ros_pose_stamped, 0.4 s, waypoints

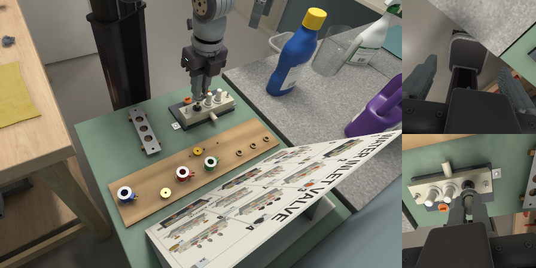R 391 -290 118, -1 0 -100, -47 -88 0, 14. L 411 50 186, 0 0 -100, 0 -100 0, 94. Base. Camera 580 -714 536, -22 57 -79, 87 49 11
right_pose: {position: {x: 0.3907, y: -0.2898, z: 0.1183}, orientation: {x: 0.970, y: -0.243, z: -0.003, w: 0.001}}
right_gripper: {position: 0.0142}
left_pose: {position: {x: 0.4107, y: 0.0498, z: 0.1856}, orientation: {x: -1.000, y: 0.000, z: 0.001, w: 0.001}}
left_gripper: {position: 0.0940}
base: {forward: 0.0000, left: 0.0000, turn_left: 0.000}

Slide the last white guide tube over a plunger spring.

right_pose: {position: {x: 0.3909, y: -0.2885, z: 0.1092}, orientation: {x: 0.970, y: -0.243, z: -0.003, w: -0.002}}
right_gripper: {position: 0.0001}
left_pose: {position: {x: 0.4108, y: 0.0488, z: 0.1857}, orientation: {x: -1.000, y: 0.000, z: 0.001, w: 0.000}}
